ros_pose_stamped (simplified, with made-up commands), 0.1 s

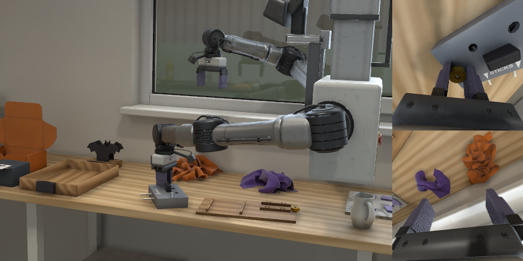R 528 -347 389, 1 0 -100, 93 -36 1, 94. L 622 -114 53, 0 0 -100, 12 99 0, 27. Base. Camera -89 1671 577, 31 -93 -17, -95 -32 3
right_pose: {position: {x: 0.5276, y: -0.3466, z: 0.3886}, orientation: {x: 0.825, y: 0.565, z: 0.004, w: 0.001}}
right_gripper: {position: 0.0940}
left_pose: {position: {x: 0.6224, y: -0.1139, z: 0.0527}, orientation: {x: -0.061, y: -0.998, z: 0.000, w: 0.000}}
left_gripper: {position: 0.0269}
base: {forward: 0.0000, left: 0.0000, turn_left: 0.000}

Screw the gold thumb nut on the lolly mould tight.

right_pose: {position: {x: 0.5279, y: -0.3466, z: 0.3888}, orientation: {x: 0.825, y: 0.565, z: 0.004, w: 0.001}}
left_pose: {position: {x: 0.6233, y: -0.1136, z: 0.0527}, orientation: {x: -0.061, y: -0.998, z: 0.000, w: 0.000}}
left_gripper: {position: 0.0419}
base: {forward: 0.0001, left: 0.0000, turn_left: 0.000}
